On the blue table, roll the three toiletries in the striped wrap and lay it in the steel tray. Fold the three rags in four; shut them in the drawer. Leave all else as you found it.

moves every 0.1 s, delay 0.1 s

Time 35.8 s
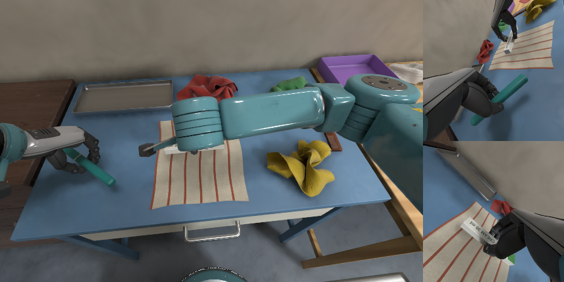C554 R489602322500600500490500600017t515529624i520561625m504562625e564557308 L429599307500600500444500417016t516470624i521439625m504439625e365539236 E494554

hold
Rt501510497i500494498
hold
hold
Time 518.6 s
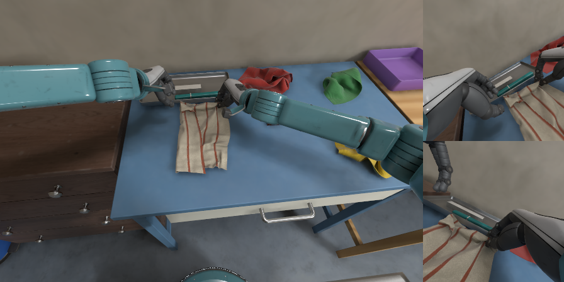C554 R508613370459587528490466593000t515541625i523551626m504547625e591572294 L471596359528594518506517402028t515475624i521431625m504431625e399539287 E494554

R500499501500494499500 L506501484499513507500
R500500500500493500500 L507501482499515508500e499487499
R501500500500494500500 L507502482499515507500e499487499
R501500500500494500500 L508501482500514507500
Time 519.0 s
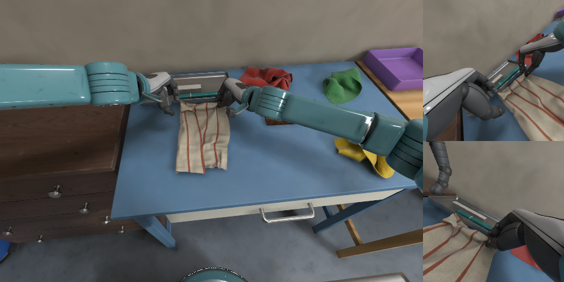C554 R507613370458587524482466592000t515541625i523551626m504547625e592570295 L474597352522597513486516402031t515476624i521430625m504430625e398536287 E494554

R500500500499494499500 L507502482500514507500
R500499500499494499500 L507501482499515508500
R500500500500493500500 L507501482499515508500
R500500500500493500500 L508501481499514507500
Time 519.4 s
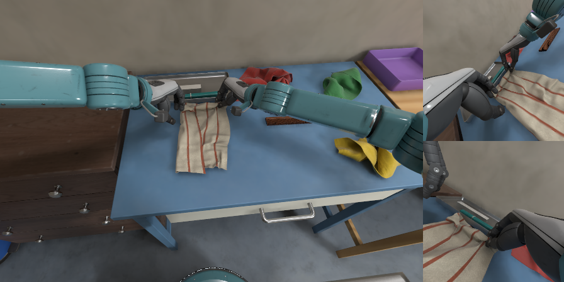C554 R508613370457588519474467591000t515541625i523551626m504547625e593566296 L477598344513599509464513408031t515476624i521430625m504430625e398531287 E494554

R501500500499494500500 L508502482499514507500
R501499500499494499500 L507502482499515508500e508486503
R500500500500494499500 L508502482499515507500e508486503
R500500500500494500500 L511503483499514506500e509490504
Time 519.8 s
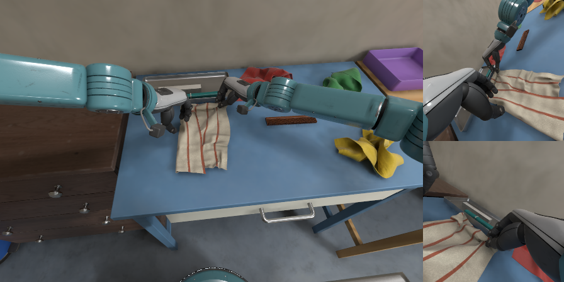C554 R508612370456588515465468588000t515541625i523551626m504547625e594562298 L479599336504600506444507418031t515476624i521430625m504430625e400526287 E494554

R500500500499494500500 L514505484499515504500e511493505
R500499501499493500500 L518506487499516502500e512495506
R500500500500493500500 L521508488499516501500e513498507
R499501500499493500500 L522509489499516500500e516498508
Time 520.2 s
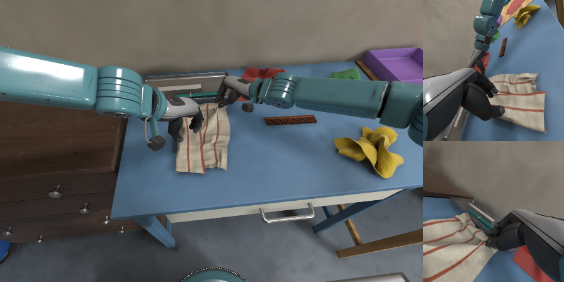C554 R508612370454588510457468584000t515541625i523551626m504547625e593555301 L486601329500600505426503433031t515476624i521430625m504430625e404523289 E494554

R499500500499494500500 L522508489499516500500
R499499501500494500500 L521508489499516500500
R501500500499494500500 L522509489499516500500
R502499502499494500500 L522509490499516500500e520502508
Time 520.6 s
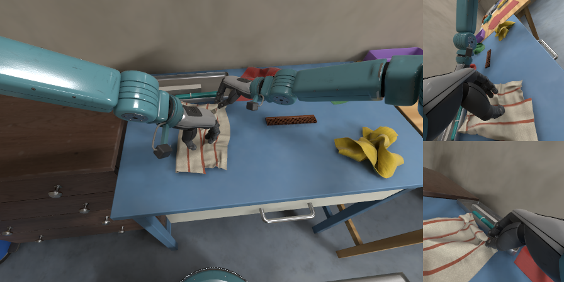C554 R507612370453588505449468580000t515541625i523551626m504547625e588543305 L495605324500600503412502452031t515476624i521430625m504430625e412522293 E494554

R502499501499494500500 L521508490499516500500e516508507
R501500500499495499500e490492503 L517506491499513500500
R501500500500497499500 L512505493500509500500
R501501499500498500500 L507503496500505501500
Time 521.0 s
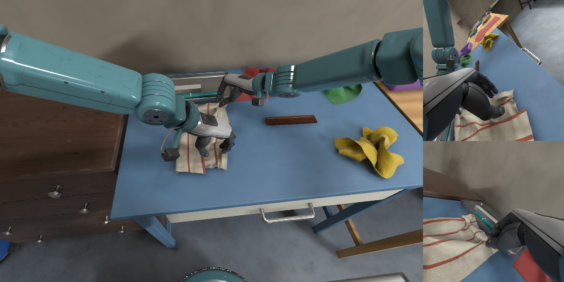C554 R508612370453588500443469576000t515541625i523551626m504547626e580534308 L503608320500600502404501471031t515476624i521430625m504430625e419524296 E494554

hold
hold
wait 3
R499501500
hold
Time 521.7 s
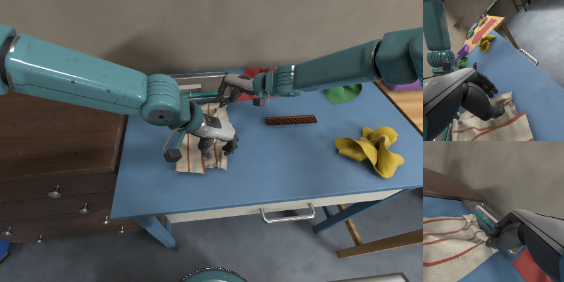C554 R508612370453588500442469575000t515541625i523551626m504547626e580534308 L504608320500600502404500474031t515476624i521430625m504430625e421525296 E494554

hold
hold
L500503500
L500506500
L501510499500500499500
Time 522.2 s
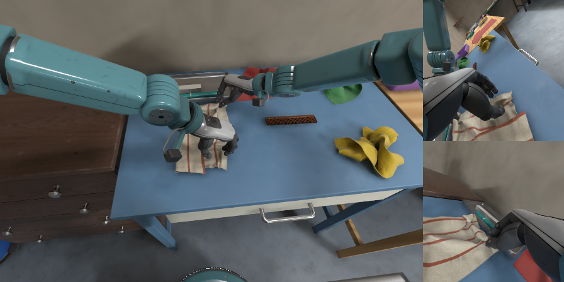C554 R508612370453588500442469575000t515541625i523551626m504547626e580534308 L504608320500600502404500474031t515476624i521430625m504430625e421525296 E494554

L501513499
L501513500
L500510500
L500507500
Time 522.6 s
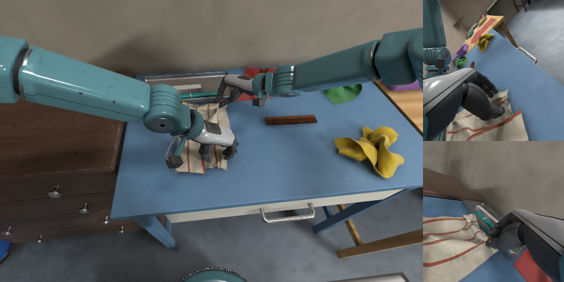C554 R508612370453588500442469575000t515541625i523551626m504547626e580534308 L505613319500600502404501474031t515476624i521430625m504430625e421528297 E494554

L500506500
L500505500
L500503500
hold
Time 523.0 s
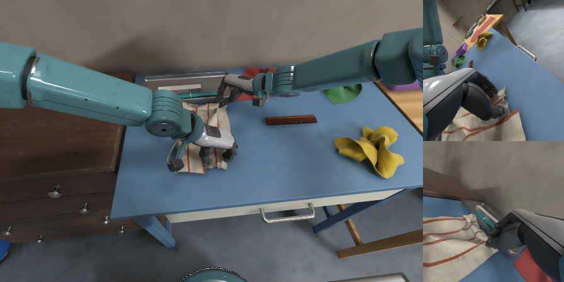C554 R508612370453588500442469575000t515541625i523551626m504547626e580534308 L505616319501600502404501474031t515476624i521430625m504430625e422530297 E494554

Lt501501500
hold
Lm501500500
Lt501498501i500501501m500503500
L500502500t500496500i500503500m500505500
Li500504500m500505500
Lt500494500i500505500m500505500
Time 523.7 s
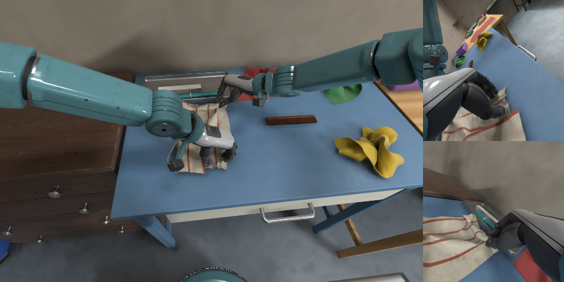C554 R508612370453588500442469575000t515541625i523551626m504547626e580534308 L505616319500600502404501473028t515476624i521432625m504433625e422530297 E494554

Li500504500m500505500
Li500505500m500505500
Lt501493500i500505500m500505500
L500502500i500505500m500505500
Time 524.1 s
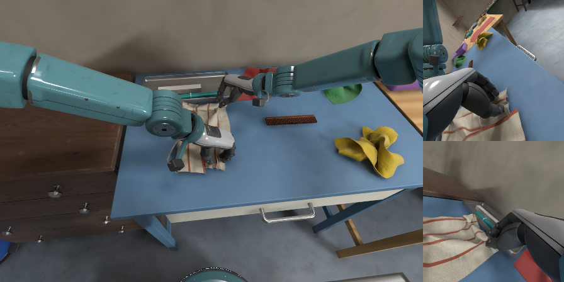C554 R508612370453588500442469575000t515541625i523551626m504547626e580534308 L505616319500600502404501473020t514473625i521437625m504439625e422530297 E494554

Lt501493499i500505500m500505500
Lt500492499i500505500m500505500
Lt500492499i500505500m500505500
Li500505500m500506500
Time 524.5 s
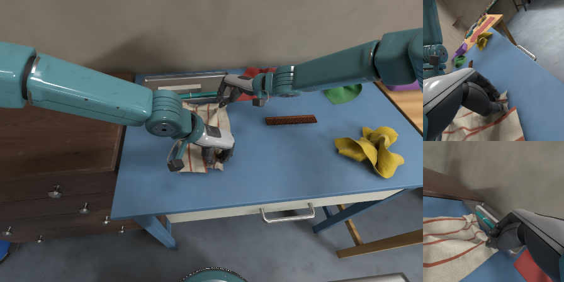C554 R508612370453588500442469575000t515541625i523551626m504547626e580534308 L505616319500600502404501474007t515467625i521443626m504446626e422530297 E494554

Lt500494500i500506500m500506500
Lt500495500i500506500m500505500
Lt500495500i500506499
L499503500t500493500
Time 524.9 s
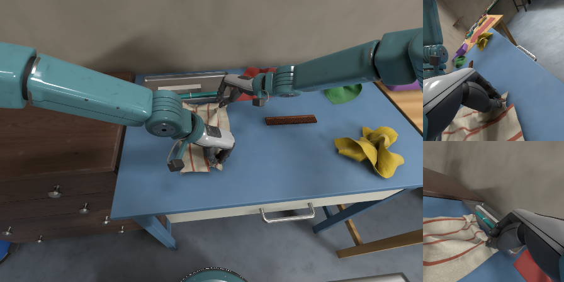C554 R508612370453588500442469575000t515541625i523551626m504547626e580534308 L505616319501600502404501474000t515462625i521448626m504451626e422530297 E494554

Lt501492498i500506498m500503499
Lt501486495i499510496m501506497
Lt502481493i499513495m501507496
L499503500
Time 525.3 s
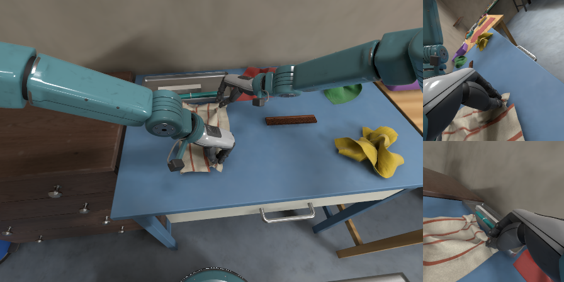C554 R508612370453588500442469575000t515541625i523551626m504547626e580534308 L505616319501600502404501474000t515462626i521450625m504452626e422530297 E494554

hold
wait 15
R499498500 L498499499
R497495499 L498496498
R495491499 L497490498
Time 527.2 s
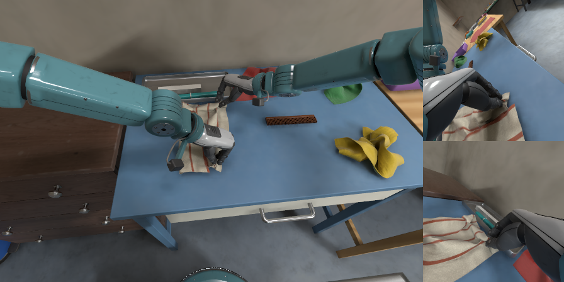C554 R507611370453588500442469575000t515541625i523551626m504547626e580534308 L504615319500600502404501474000t516462626i524451625m504452626e421530297 E494554

R493487498 L496484498500500501500
R488480497 L492477498
R483474496 L488471496
R479470496 L485467496e481477489
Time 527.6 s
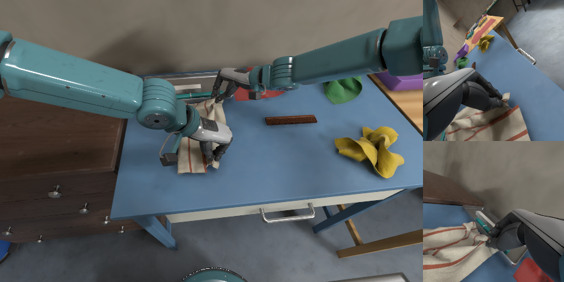C554 R503605369453588500442469575000t515541625i523551626m504547626e580530308 L502607318499600502404500473000t516462626i524451625m504452626e419526296 E494554

R478468495 L484466495e482478488
R477467495 L484466495e478481486
R477468496 L483466496e477484485
R476468497 L480466497e477487484
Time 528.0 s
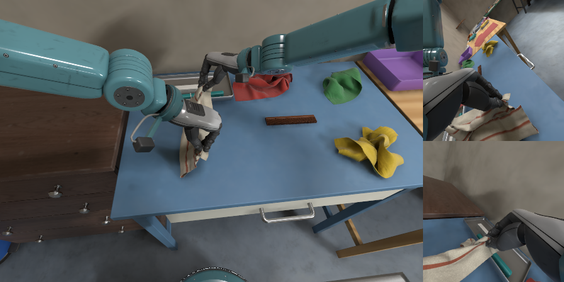C554 R494591367453588500442469575000t515541625i523551626m504547626e576521308 L495593316500600502404500473000t516462626i524451625m504452626e410517291 E494554

R476468497 L477468497e474491483
R475468497e487483497 L475469497e474493481
R474469498e480480494 L475469497e476494480
R474466499e470471490 L476469498e477494480
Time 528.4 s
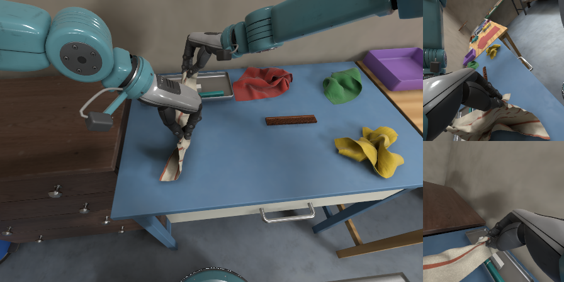C554 R484578366453588500442470575000t515541625i523551626m504547626e569511306 L485579315500600502404500473000t516462626i524451625m504452626e399512283 E494554

R473465497 L474469498e479496480
R473471497 L473471497e479497479
R472473498e472484489 L472473498e480498479
R469475497e473489491 L469475498e481500477
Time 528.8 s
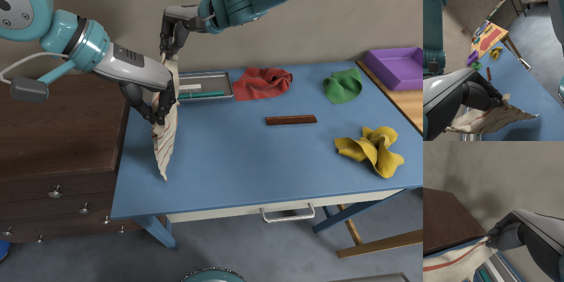C554 R472565365453588500442469575000t515541625i523551626m504547626e555499301 L474566314500600502404500474000t516462626i524451625m504452626e390510274 E494554

R468479496e471494492 L468479497
R472485497e475496491 L472485497
R479489499e483499494 L480490498
R490495500 L490495499
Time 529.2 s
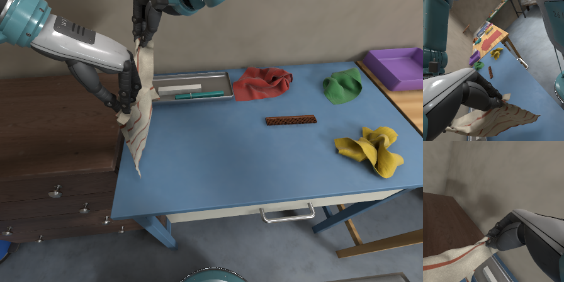C554 R460556363453588500442469575000t515541625i523551626m504547626e544496298 L462558313500600502404500474000t516462626i524451625m504452626e382511265 E494554

R497498500
L500500501
hold
L500500500
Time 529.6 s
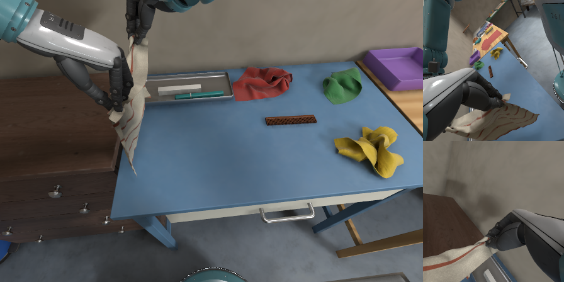C554 R458556363453588500442469575000t515541625i523551626m504547626e541496297 L460557313500600502404500474000t516462626i524451625m504452626e380512264 E494554

hold
hold
hold
hold
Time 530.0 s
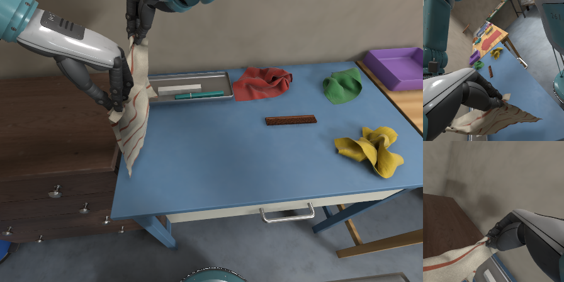C554 R458556364453588500442469575000t515541625i523551626m504547626e541496297 L460557313500600502404500474000t516462626i524451625m504452626e380512264 E494554

hold
hold
hold
hold
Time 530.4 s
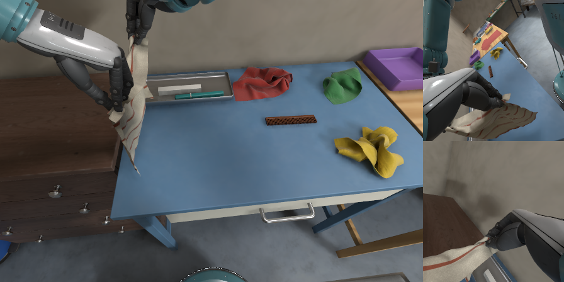C554 R458556364453588500442469575000t515541625i523551626m504547626e541496297 L460557313500600502404500474000t516462626i524451625m504452626e380512264 E494554

hold
hold
hold
hold
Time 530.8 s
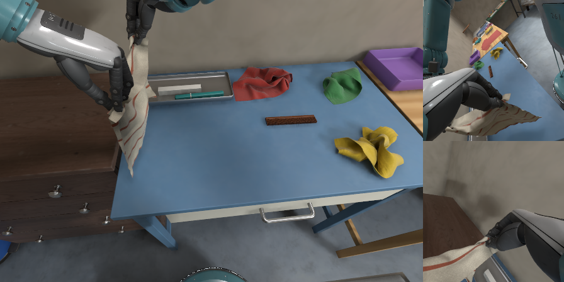C554 R458556364453588500442469575000t515541625i523551626m504547626e541496297 L460557313500600502404500474000t516462626i524451625m504452626e380512264 E494554

hold
hold
hold
hold
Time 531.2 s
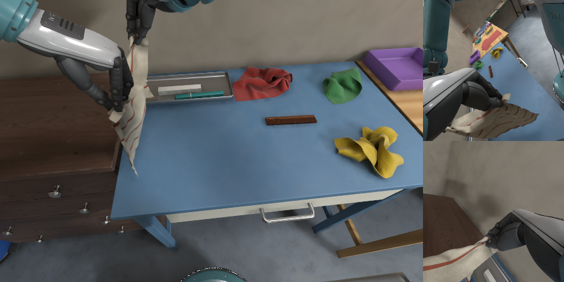C554 R458556364453588500442469575000t515541625i523551626m504547626e541496297 L460557313500600502404500474000t516462626i524451625m504452626e380512264 E494554

hold
hold
hold
hold
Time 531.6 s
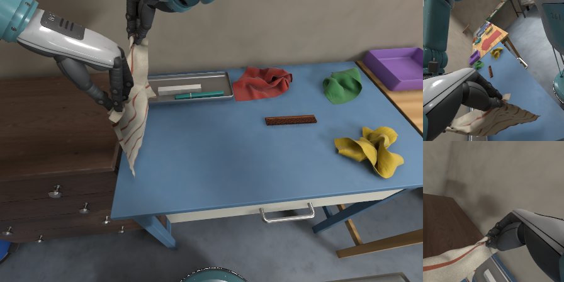C554 R458556364453588500442469575000t515541625i523551626m504547626e541496297 L460557313500600502404500474000t516462626i524451625m504452626e380512264 E494554

hold
hold
hold
hold
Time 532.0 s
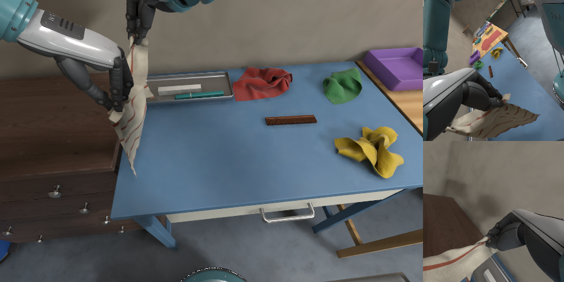C554 R458556364453588500442469575000t515541625i523551626m504547626e541496297 L460557313500600502404500474000t516462626i524451625m504452626e380512264 E494554

hold
hold
hold
hold
